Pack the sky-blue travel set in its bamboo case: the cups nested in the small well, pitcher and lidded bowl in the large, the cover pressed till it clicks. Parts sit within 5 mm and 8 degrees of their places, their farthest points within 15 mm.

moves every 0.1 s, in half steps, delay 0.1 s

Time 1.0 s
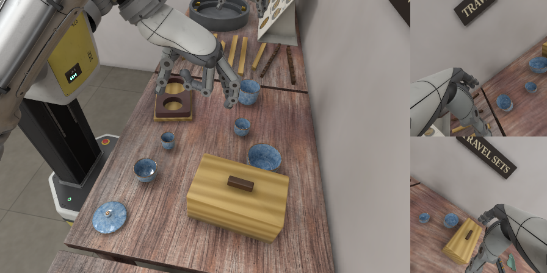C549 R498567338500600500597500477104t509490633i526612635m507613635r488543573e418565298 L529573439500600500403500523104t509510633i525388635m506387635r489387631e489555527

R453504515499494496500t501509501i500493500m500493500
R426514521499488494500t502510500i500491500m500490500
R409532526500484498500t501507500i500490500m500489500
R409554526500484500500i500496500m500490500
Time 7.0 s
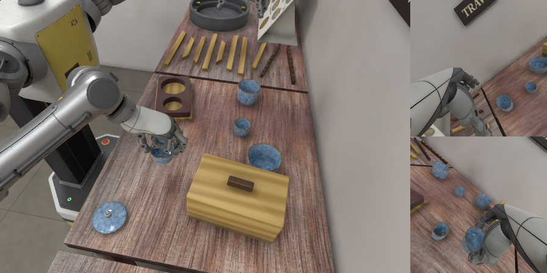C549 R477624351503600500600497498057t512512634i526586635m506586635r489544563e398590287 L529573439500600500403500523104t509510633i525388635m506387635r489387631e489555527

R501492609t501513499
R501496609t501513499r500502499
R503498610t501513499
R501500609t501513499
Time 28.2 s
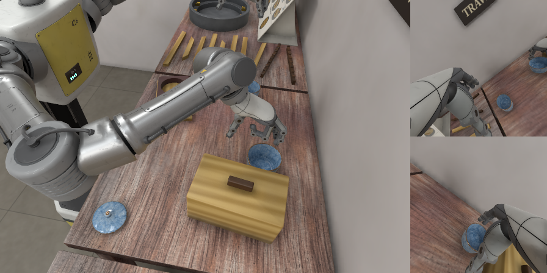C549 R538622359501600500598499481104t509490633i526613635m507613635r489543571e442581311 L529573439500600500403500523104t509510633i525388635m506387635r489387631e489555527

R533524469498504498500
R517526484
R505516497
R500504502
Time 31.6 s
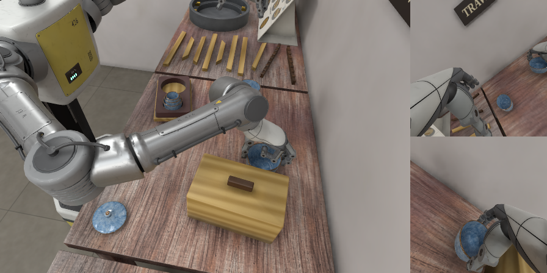C549 R545634353502600499598498479089t510499634i526604635m507604635r489543565e444587312 L529573439500600500403500523104t509510633i525388635m506387635r489387631e488555527

R470418538500480500500t500515501r500501497
R454422558500476500500t500515501r500501498
R442438572500476500500t500515501
R435452579500474500500t500515501r500502499
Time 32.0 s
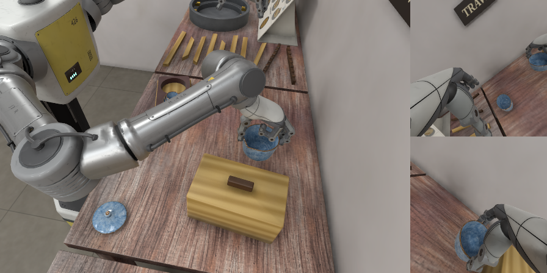C549 R541620358502600499599497489089t510499634i526604635m507604635r489545562e443581311 L529573439500600500403500523104t509510633i525388635m506387635r489387631e489555527

R432464582502474500500t500515501
R430472586502474502500t500515501
R429478588500474502500t500515501
R429482588500474500500t500515501
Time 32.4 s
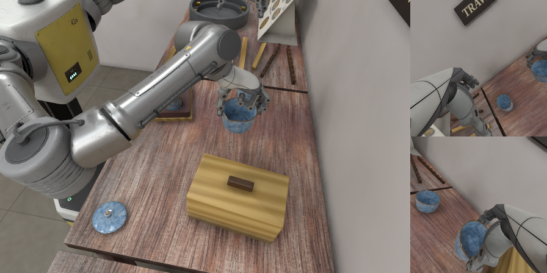C549 R525611377503600500599497510089t510499634i526604635m507604635r489547560e441578310 L529573439500600500403500523104t509510633i525388635m506387635r489387631e489555527

R429486588502474500500t500515501
R427490588502474502500t500515501
R427494590502474502500t500515501
R429496590500474502500t500515501
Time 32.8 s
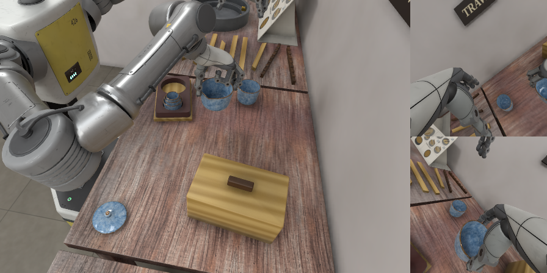C549 R510608395503600500596497529089t510499634i526604635m507604635r489547560e444576313 L529573439500600500403500523104t509510633i525388635m506387635r489387631e489555527

R429496590500472502500t500515501
R427498588502472502500t500515501
R428504586502474500500t500515501
R430512586502474500500t500515501
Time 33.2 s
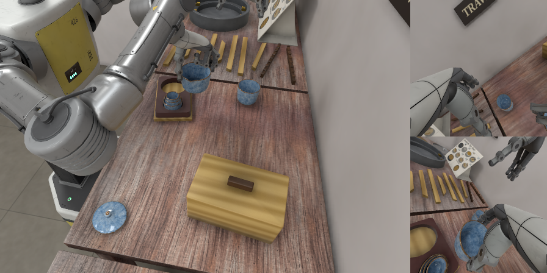C549 R497607412503600500589497545089t510499634i526604635m507604635r489547560e449574319 L529573439500600500403500523104t509510633i525388635m506387635r489387631e489555527

R430524584500474502500t500515501
R440538573500476502500t500515501
R452552557502478500500t499515501
R468556535502482500500t499515501
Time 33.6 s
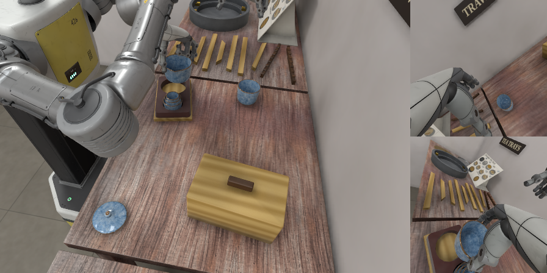C549 R481613431502600501578498563089t510499634i526604635m507604635r489547560e457576329 L529573439500600500403500523104t509510633i525388635m506387635r489387631e489555527

R483548516502488500500t499515501
R493530503502494500500t499515501
R496512499t499515501
Rt499515501
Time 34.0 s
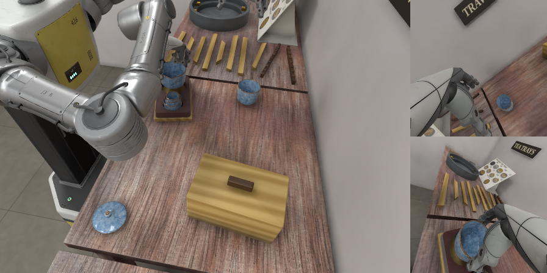C549 R477623436502600502571497570089t510499634i526604635m507604635r489547560e459583331 L529573439500600500403500523104t509510633i525388635m506387635r489387631e489555527

Rt499515501
Rt499515501
Rt499515501
Rt499515501
R498498498t499515501
Rt499515501
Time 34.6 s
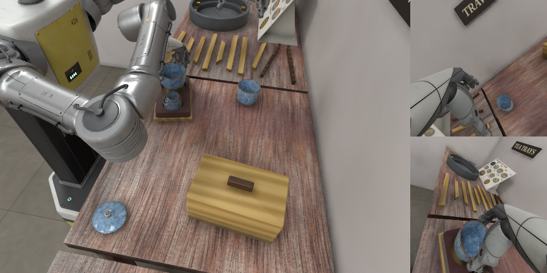C549 R477624436502600502571497570089t510499634i526604635m507604635r489547560e459584331 L529573439500600500403500523104t509510633i525388635m506387635r489387631e489555527

Rt499515501
Rt499515501
Rt499515501
R498500500t499514501i499492501
R498510500t499512501i499493501m501493500
R498520500t499511501i499494501m501494500
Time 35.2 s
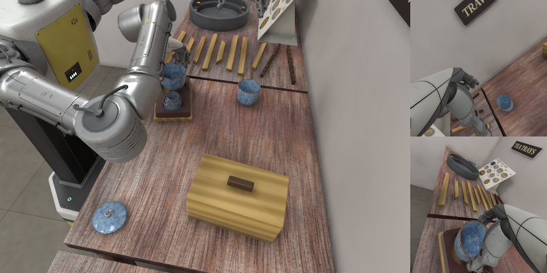C549 R477624436502600502571497570089t510499634i526604635m507604635r489547560e459584331 L529573439500600500403500523104t509510633i525388635m506387635r489387631e489555527

R498524500t499510501
R498522500t499510501
R498516500t499509501i499495501m500495500
R498510500t499507501i499496501m500496501
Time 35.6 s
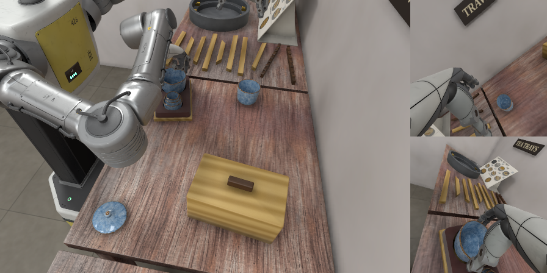C549 R477629436502600502571497570089t510498634i526604635m507604635r489547560e459587330 L529573439500600500403500523104t509510633i525388635m506387635r489387631e489555527

Rt500503500i500499500m500499500
R498500500t500501500i500501500m500501500
Rt500499500
Ri500501500m500501500
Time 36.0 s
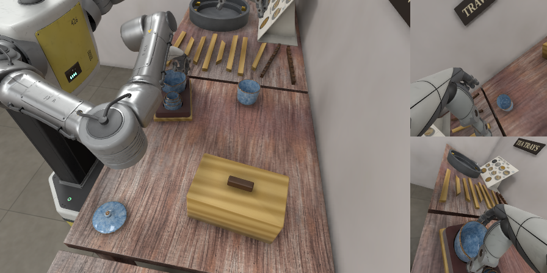C549 R477631436502600502571497570092t510497634i526605635m507605635r489547560e459588330 L529573439500600500403500523104t509510633i525388635m506387635r489387631e489555527

Rt500499500i500501500m500501500
Rt500498500i500503500m500503500
Rt499495500i500505500m500505500r500499503
Rt499496500r500499506
Rr500499506
Rr500499506
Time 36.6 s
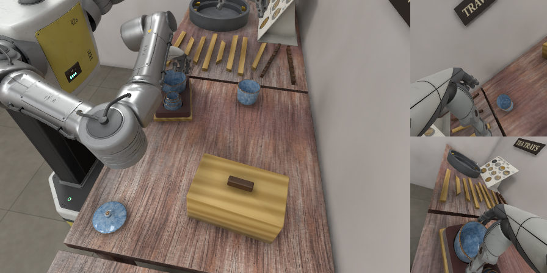C549 R477631436502600502571497570103t509491633i526611635m507610635r489546563e459588330 L529573439500600500403500523104t509510633i525388635m506387635r489387631e489555527

R498496500r500498505 L497498504
R500472500 L502498523499500496500
R511450498500504500500r500499502 L507498548499500494500
R541444496498510500500 L511498573
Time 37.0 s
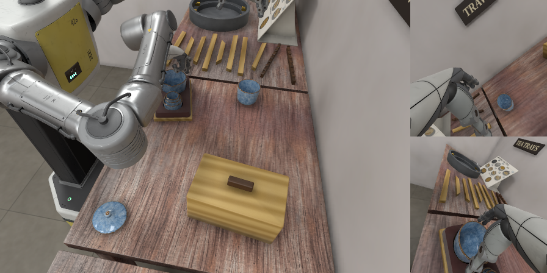C549 R477630436502600502571497570103t509492634i526611635m507611635r489544570e459587330 L529573440500600500403500523104t509510633i525388635m507387635r489387631e488555529

R574452491498516500500 L517498586
R595468489500518500500 L520498592
R601480486500518500500t500502500i500499500m499498500 L520500590500500500500
R604490484500518498500t501505500i500495500m499495500 L516498579
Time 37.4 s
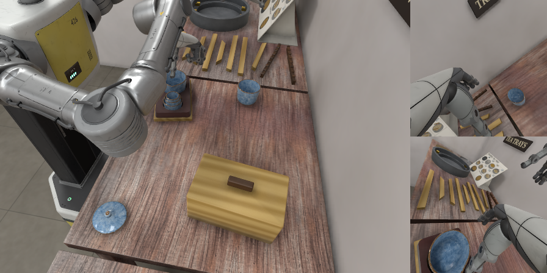C549 R492619434502600501578498562103t509492634i526611635m507611635r489543571e460581332 L533573458503600499403503523104t509510633i525388635m506387635r489387631e482558543

R604494484500518498500 L511498569
R604498484500518498500t501504500i500496500m500495500e514514525 L508496552
R606502484500518498500i500499500m500498500 L505496535e483502520
R606506482500518498500t500507501i500497501m500496500r500500498 L501498516
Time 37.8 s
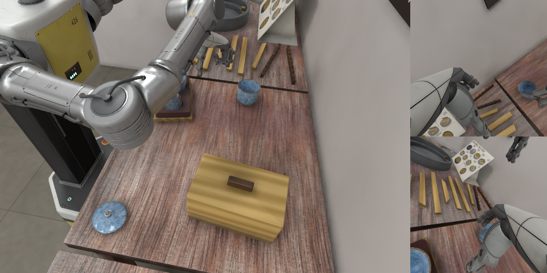C549 R512617432501600501585499553093t510497634i526606635m506606635r489543571e463581337 L536573472503600499403503523104t509510633i525388635m506387635r489387631e475560554

R602508484501518496500t500501500i499500500m501500500r500500501
R591514486501516496500t500504500i500498500m500498500r500500499
R577520488499514496500t500498499m500501500r500500501
R550528492499512496500t500498500i500499500
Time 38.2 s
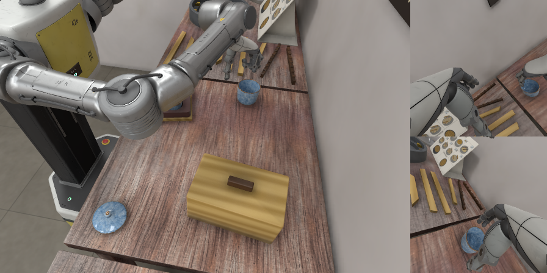C549 R536619429501600501591499541087t510501634i525604636m507603635r489543571e466582345 L537573476503600499403503523104t509510633i525388635m506387635r489387631e473560555

R525528496500508498500
R509518497
hold
hold
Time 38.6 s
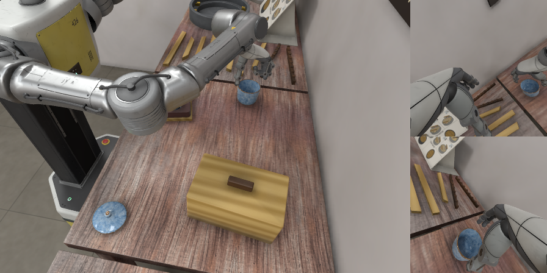C549 R544624428501600501594498535089t510499634i525603636m507604635r489543571e468585349 L537573476503600499403503523104t509510633i525388635m506387635r489387631e473560555

hold
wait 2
L496496497
hold
hold
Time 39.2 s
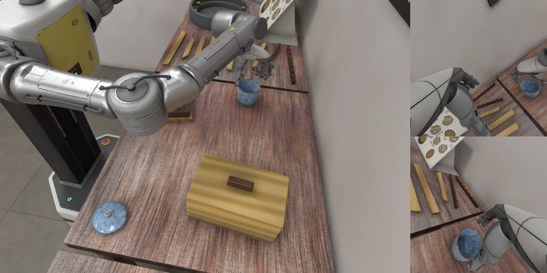C549 R544625428502600501594498535089t510499634i525603636m507604635r489543571e468585349 L537573476503600499403503523104t509510633i525388635m506387635r489387631e473560555

hold
R496514499 L496498497
R496530499
R496534499
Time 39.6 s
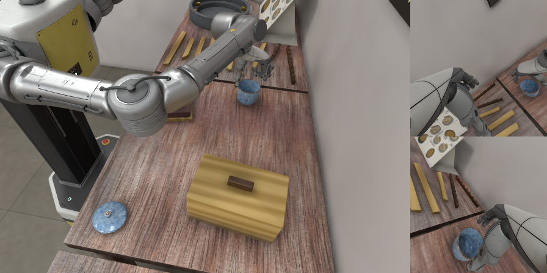C549 R544627428502600501594498535089t510499634i525603636m507604635r489543571e468585349 L537573476503600499403503523104t509510633i525388635m506387635r489387631e473560555

R498524500m500498500
R498512500t501504500i500497500m500495500
R498504498
R496500497i500497500m500495500
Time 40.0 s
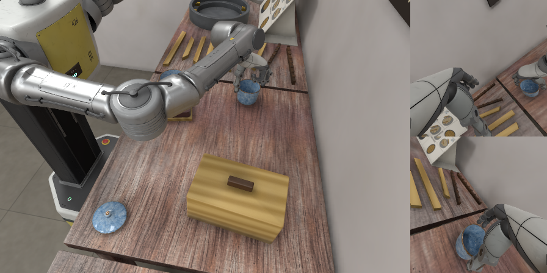C549 R544632428502600501594498535086t510499634i525602636m507602635r489543571e468588348 L537573476503600499403503523104t509510633i525388635m506387635r489387631e473560555

Rt501504500i500497500m500495500
Ri500497500m500495500
Rt500501500i500497500m500501500
Rt500499500i500497500
Ri500497500
Rt500502500i500501500m500499500
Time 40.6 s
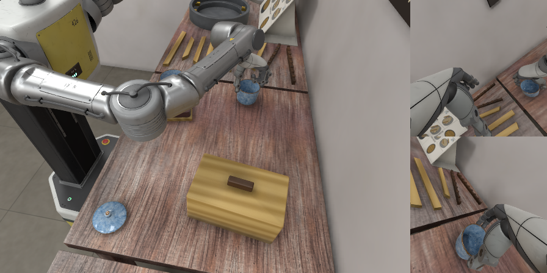C549 R544632428502600501594498535078t511503634i525597636m507598635r489543571e468589348 L537573476503600499403503523104t509510633i525388635m506387635r489387631e473560555

Rt500508500i500498500m500496500r500500499
R498494500t501513500i500496500m500494499r500500497
R496472499t500513500i500494500m500493499
R494444499t500514500i499492500m500492499r500500497
R482418501t500514500r500500497
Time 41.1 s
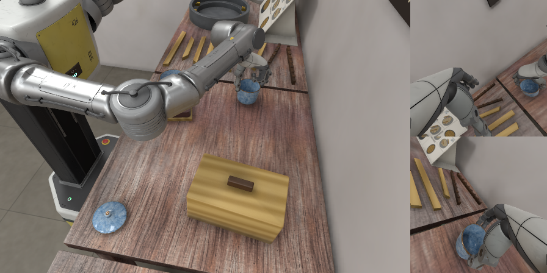C549 R544632428502600501594498535076t511505634i526597636m507597635r489543569e468587348 L537573476503600499403503523104t509510633i525388635m506387635r489387631e473560555

R465406505t500514500r500500497e496460497
R443414505t500514500r500500497e492460489
R424428506t500514500i500493500r500501497
R409448510t500514500r500501497
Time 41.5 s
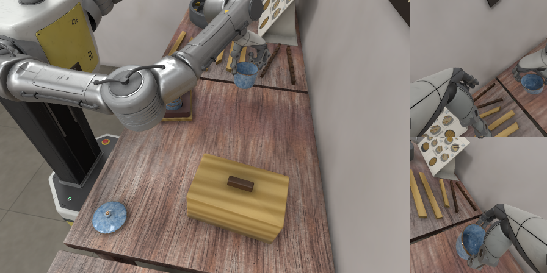C549 R537613429502600501594497535075t511505634i525596635m507596635r489543565e467578346 L537573476503600499403503523104t509510633i525388635m506387635r489387631e473559555

R401462513t500514500r500501497
R395478512t500514500m500493500r500501498
R393488511t500514500
R393496511t500514500r500502499
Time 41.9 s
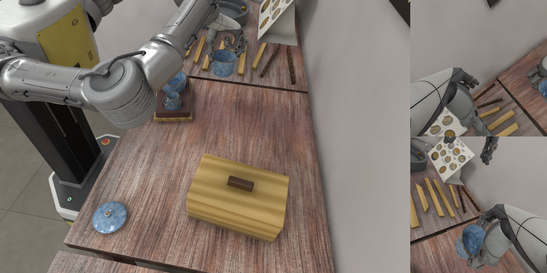C549 R520605431503600501594497535075t511505634i526596635m507596635r489545562e463571341 L537573476503600499403503523104t509510633i525388635m506387635r489387631e473560555

R391500513t500514500
R391504513t500514500e496492497
R395508512t500514500
R405514511t500514500
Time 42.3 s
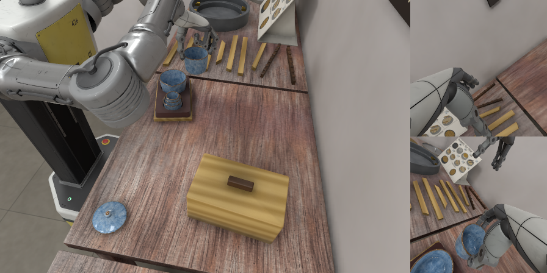C549 R495605434503600501594497535075t511505634i526596635m507596635r489547560e461567338 L537573476503600499403503523104t509510633i525388635m506387635r489387631e474560555

R420520510t500514500
R446526506t500514500
R469528501t500514500
R486518500t500514500
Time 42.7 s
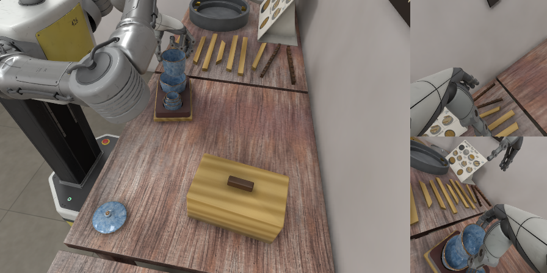C549 R479609436503600501594497535075t511505634i526596635m507596635r489547560e461566339 L537573476503600499403503523104t509510633i525388635m506387635r489387631e474560555

Rt500514500
R498498500t500514500
Rt500514500i499494500
R498500500t500513500
R498514500t500512500i499495500m500494499
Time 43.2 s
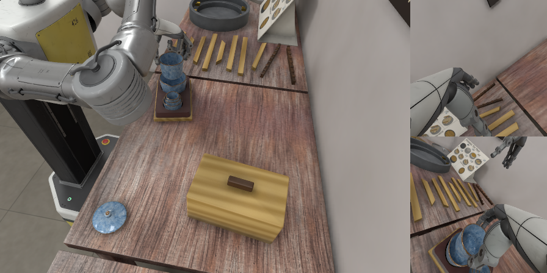C549 R477611436502600501594498535075t511505634i526596635m507596635r489547560e462567340 L537573476503600499403503523104t509510633i525388635m506387635r489387631e474560555

R500530500t500511500
R498542500t500510500i499496500m500495500
R498546498t500509500
R496542497t500509500m500496500
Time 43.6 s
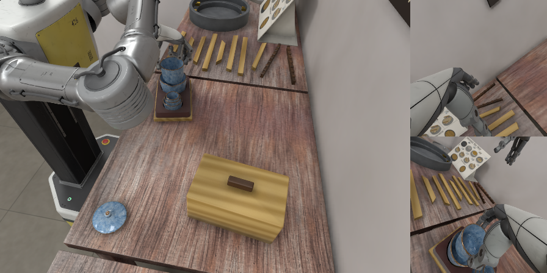C549 R478617436502600501594498535075t511505634i526596635m507596635r489547560e462571340 L537573476503600499403503523104t509510633i525388635m506387635r489387631e474560555

R496534497t500509500
R498520500t500509500
R498512500t500506500i500497500m500497500
R498506500t500502500i500499500m500499500
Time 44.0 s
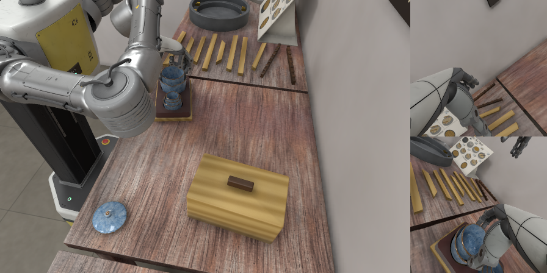C549 R477625436502600501594498535075t511505634i525596635m507596635r489547560e463576340 L537573476503600499403503523104t509510633i525388635m506387635r489387631e474560555

R496502499t500499500i500501500m500501500
hold
R498498498i500501500m500501500
R498498498t500499500i500501500m500501500
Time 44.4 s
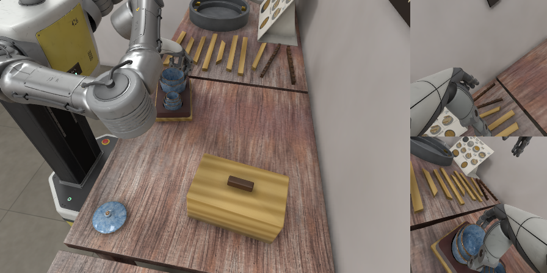C549 R477626436502600501594498535078t511503634i526597635m507597635r489547560e463576340 L537573476503600499403503523104t509510633i525388635m506387635r489387631e474560555

Rt500497500i500503500m500503500
hold
Rt500499500i500503500r500499503
Rr500499506
Rr500499506
R498494498r500499506
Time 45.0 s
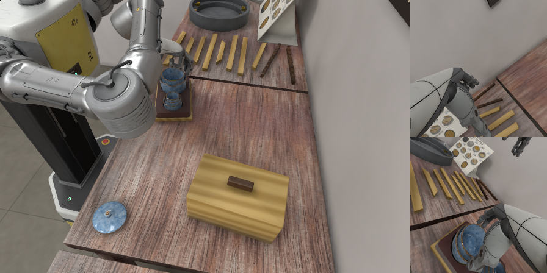C549 R478626436502600501594498535084t510500634i526601635m507600635r489546562e463576340 L537573476503600499403503523104t509510633i525388635m506387635r489387631e474560555

R498476489500502500500r500498505
R496458475500504500500r500498504
R495462443500508500500
R496474408500512498500
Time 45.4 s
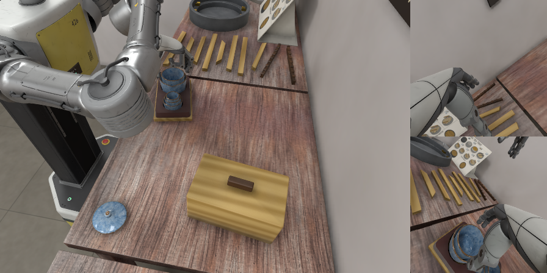C549 R477622434502600501594498534084t510501634i526601635m507601635r489544570e462574338 L537573476503600499403503523104t509510633i525388635m506387635r489387631e474560555

R493486392500514500500
R489490389500514500500t500503500i500498500m500498500
R489494391498516500500t501506500i500494500m500495500
R487494393498516502500t501509500i500491500m500492500
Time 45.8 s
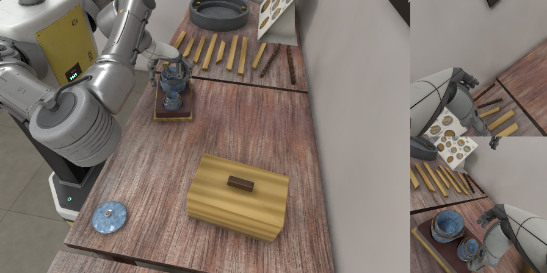C549 R477618412503600501597497525083t511501634i526601635m507600635r489543571e448572318 L537573475503600499403503523104t509510633i525388635m506387635r489387631e474560555

R482496394500516502500t502510500i500490500m500490500
R478496393500514500500t502511500i500489500m500489500
R476498393498514500500t502511500i500489500m500489500
R474498395498516500500t502510501i500489500m500489500
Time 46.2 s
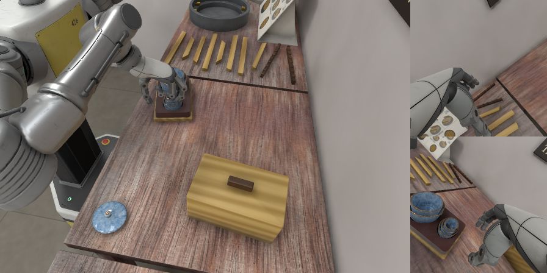C549 R474617389503600501599497514060t512513634i526589635m507589636r489543571e427572301 L537573476503600499403503523104t509510633i525388635m506387635r489387631e473560555

R472498394500516500500t501509501i500489500m500489500
R468498396500516502500t501509500i500489500m500489500
R466502397498516502500t502510500i500490500m500494500
R463502399498514500500t501504500i500495500m500495500
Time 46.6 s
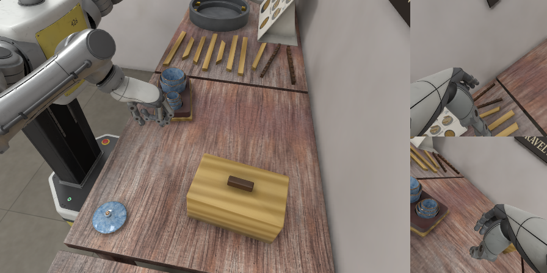C549 R468617366503600501600497502034t514525634i526575635m507575636r489543571e398570290 L537573475503600499403503523104t509510633i525388635m506387635r489387631e474560555

R461504399500514500500t501503500i500497500m500496500
R459506400500516500500t500500499m500499500
R457510402500516500500t500505499i500497500m500498499r500500499
R454514404500514500500t500501500i500499500m500499500r500500501
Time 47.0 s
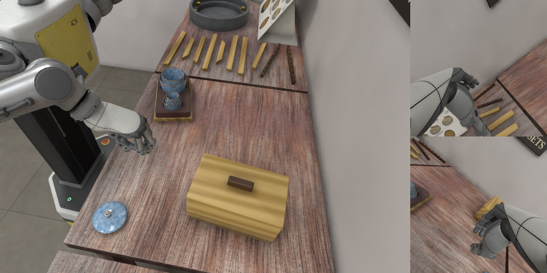C549 R461618347503600500600497493023t515530634i526569635m507570636r489543571e368563290 L537573475503600499403503523104t509510633i525388635m506387635r489387631e474560555

R452520405498514500500t500499501m500499500
R452528409498516500500t500503499i500498499m500497499r500500499e422462542
R457538424500514500500t500501500i500501500m500499500r499500500
R465544442500512500500t500502500i500501500r499500500
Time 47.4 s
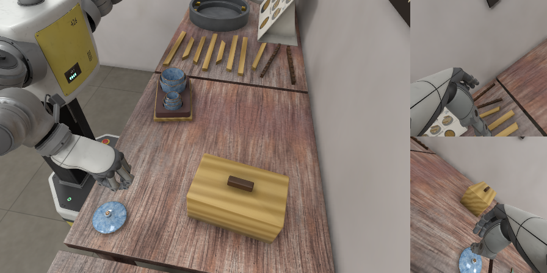C549 R452622326503600499598497482021t515531634i526568635m507569635r489543572e346552299 L537573475503600499403503523104t509510633i525388635m506387635r489387631e474560555

R477544466500508502500r500500501
R490536486500506500500m500501500
R496520497
R498506502
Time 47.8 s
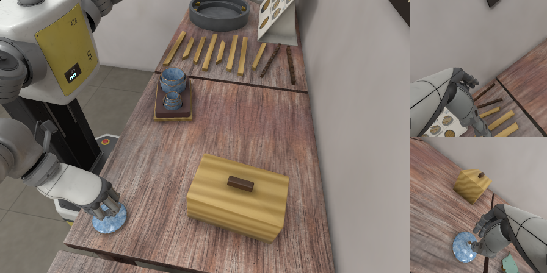C549 R446632315503600500596498474019t516533634i526568635m507568635r489543572e342550302 L537573475503600500403503523104t509510633i525388635m506387635r489387631e474560555

hold
hold
hold
hold
R500498502
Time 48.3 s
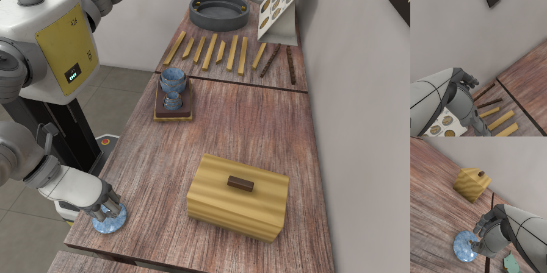C549 R446633315503600500596497473019t516533634i526568635m507568635r489543572e342550301 L537573475503600500403503523104t509510633i525388635m506387635r489387631e474560555

hold
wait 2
R497514504
R495532505
R495536503
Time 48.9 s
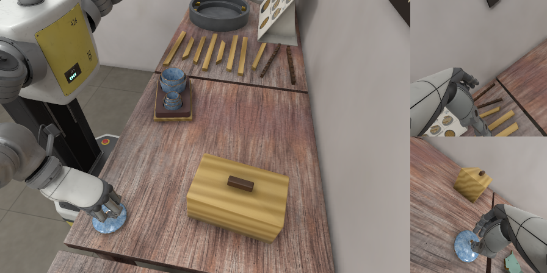C549 R446635315503600500596497473019t516533634i526568635m507568635r489543572e343551301 L537573475503600500403503523104t509510633i525388635m506387635r489387631e474560555

R498526502t500501500i500499500m500498500
R498514502t501504500i500496500m500495500
R498506502
Rt501504500i500495500m500495500
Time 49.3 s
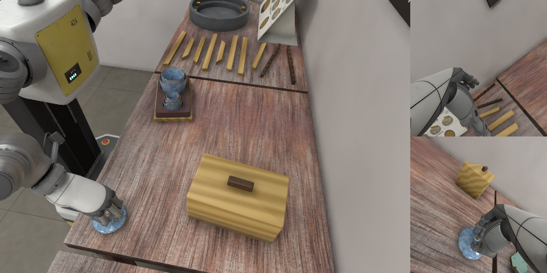C549 R446641316503600500596497473014t516535634i526566635m507565635r489543572e345552299 L537573475503600500403503523104t509510633i525388635m506387635r489387631e474560555

Rt501504500i500495500m500495500
Rt500501500i500495500m500499500
Rt500499500i500495500
Rt500504499i499499500m500497499r500500499
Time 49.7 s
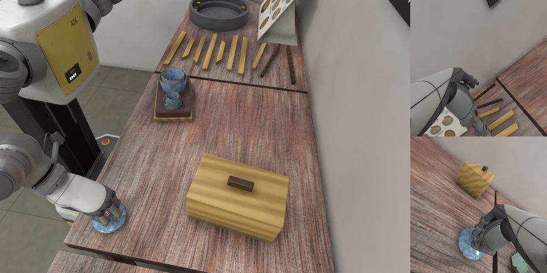C549 R446641316503600500596497473009t516537635i526561636m507563636r489543572e346552299 L537573475503600500403503523104t509510633i525388635m506387635r489387631e474560555

Rt501509498i499499499m500495498r500500497
Rt501510497
Rt501509497i499497498r500500497
R498494502t501508498m500495498r500500497
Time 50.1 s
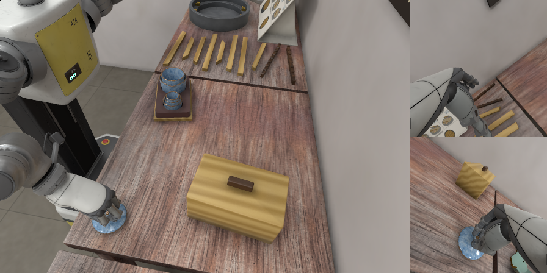C549 R446641316503600500596497473007t517539634i526561636m507562636r489543569e346552299 L537573475503600500403503523104t509510633i525388635m506387635r489387631e474560555

R499472504t500507498r500500497
R501446506t500508498r500500497
R503422521500502500500t500508497r500501497
R508412538500504500500t501509497m499494497r500501497
